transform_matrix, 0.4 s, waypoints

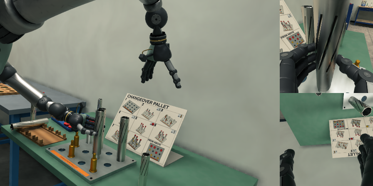R 563 -426 425, 35 0 -94, 1 100 0, 126, tips 0 -75 145, 23 74 147, 0 74 147, -23 74 147. L 492 -166 146, 34 -91 -22, -94 -35 -2, 34, tips 0 26 144, 23 -25 146, 0 -26 147, -23 -26 146. Base. Camera -161 -928 524, 76 63 -18, 65 -75 12
right matrix: -0.938 0.006 0.348 0.563 0.007 1.000 0.002 -0.426 -0.348 0.004 -0.938 0.425; gripper: 0.126; thumb: 0.000 -0.075 0.145; index: 0.023 0.074 0.147; middle: 0.000 0.074 0.147; ring: -0.023 0.074 0.147
left matrix: 0.060 -0.938 0.341 0.492 -0.216 -0.346 -0.913 -0.166 0.974 -0.019 -0.224 0.146; gripper: 0.034; thumb: 0.000 0.026 0.144; index: 0.023 -0.025 0.146; middle: 0.000 -0.026 0.147; ring: -0.023 -0.026 0.146
base: 0.000 0.000 0.000

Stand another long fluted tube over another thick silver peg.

right matrix: -0.938 0.006 0.348 0.563 0.007 1.000 0.002 -0.426 -0.348 0.005 -0.938 0.425
left matrix: 0.059 -0.938 0.343 0.492 -0.217 -0.347 -0.912 -0.166 0.974 -0.020 -0.224 0.122; gripper: 0.019; thumb: 0.000 -0.003 0.133; index: 0.023 -0.009 0.141; middle: 0.000 -0.008 0.141; ring: -0.023 -0.008 0.141
